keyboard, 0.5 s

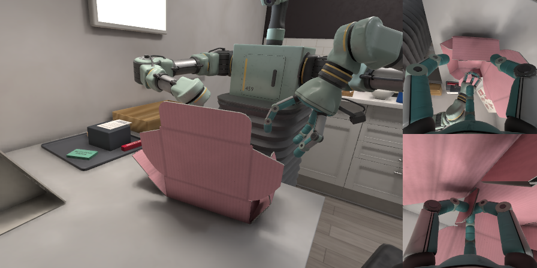R -54 336 577, -17 90 -40, 92 0 -40, 0, tips 0 -10 132, 4 5 132, -7 5 131. L 215 188 520, -38 92 12, 14 18 -97, 86, tips 0 51 147, 44 -25 147, -44 -25 146. Base. Camera 381, 2 34 94, 100 -5 0

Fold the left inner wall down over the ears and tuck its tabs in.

R> z8 L> d36 f101 w18 i7 q3 j19 x2 thumb 0 1 0 index 2 -2 0 middle -1 -1 0
